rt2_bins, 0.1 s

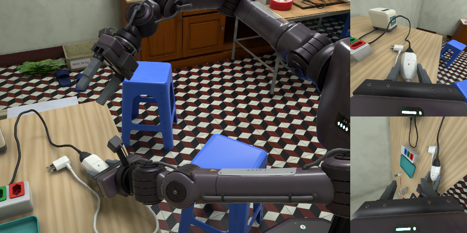R 624 -354 219, 77 30 -57, -54 -18 -82, 66. L 651 -295 38, 23 -86 -45, -97 -26 0, 44. Camera 804 338 655, -40 -70 -59, -87 49 0

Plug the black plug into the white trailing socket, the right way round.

0 128 128 128 128 128 128 102 126 129 124 128 127 121 176
